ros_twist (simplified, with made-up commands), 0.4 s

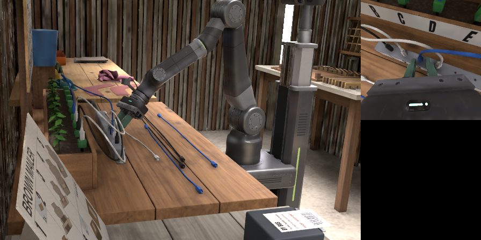R 611 101 862, 65 29 -70, 43 -90 3, 26. Base. Camera 843 1543 1275, -30 -92 -25, -95 30 5

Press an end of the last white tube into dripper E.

twist: {linear: {x: -0.119, y: -0.070, z: 0.133}, angular: {x: 0.00, y: 0.01, z: 0.00}}
gripper: {position: 0.033}
cmd_vel: {linear: {x: 0.000, y: 0.000}, angular: {z: 0.000}}
